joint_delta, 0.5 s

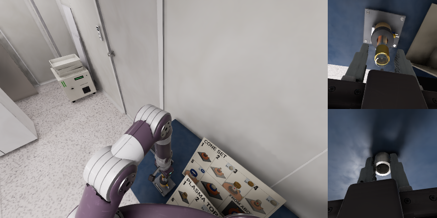R joints 88 96 -9 58 0 35 -44, 82 -686 22, 0 2 -100, -68 -73 -1, 28. L joints -29 42 30 104 1 4 -17, 343 31 141, 1 0 -100, -71 -71 0, 48. Torso joints 923. Base. Camera 23 3 953, 72 6 -70, 8 -100 0

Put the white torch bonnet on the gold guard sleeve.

R499299537716500448501490 L543436467524499574458500 B500500500
